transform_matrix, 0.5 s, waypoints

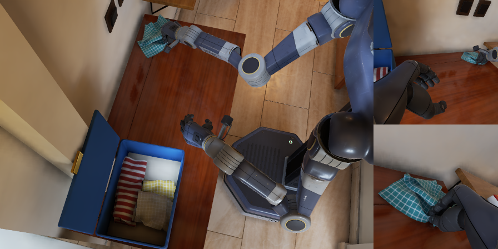R 666 -293 18, 17 -13 -98, 77 -60 22, 0, tips 14 42 124, 22 52 126, 5 53 126, -13 48 122, -27 49 109. L 439 119 190, -1 -71 -71, -100 0 1, 40, tips 15 -20 124, 21 -74 125, 4 -74 125, -12 -75 122, -28 -77 109. Base. Camera 401 558 1233, 7 -37 -93, -97 -23 2
right matrix: 0.615 0.769 0.174 0.666 0.788 -0.601 -0.134 -0.293 0.002 0.219 -0.976 0.018; gripper: 0.000; thumb: 0.014 0.042 0.124; index: 0.022 0.052 0.126; middle: 0.005 0.053 0.126; ring: -0.013 0.048 0.122; little: -0.027 0.049 0.109
left matrix: 0.002 -1.000 -0.005 0.439 -0.709 0.002 -0.705 0.119 0.705 0.005 -0.709 0.190; gripper: 0.040; thumb: 0.015 -0.020 0.124; index: 0.021 -0.074 0.125; middle: 0.004 -0.074 0.125; ring: -0.012 -0.075 0.122; little: -0.028 -0.077 0.109
base: 0.000 0.000 0.000

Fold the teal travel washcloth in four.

right matrix: 0.580 0.792 0.189 0.660 0.815 -0.566 -0.129 -0.289 0.005 0.228 -0.974 0.047; thumb: 0.019 0.074 0.108; index: 0.019 0.032 0.118; middle: 0.005 0.041 0.120; ring: -0.012 0.047 0.122
left matrix: 0.013 -1.000 0.013 0.442 -0.687 -0.018 -0.726 0.114 0.727 0.001 -0.687 0.189; thumb: 0.015 -0.019 0.124
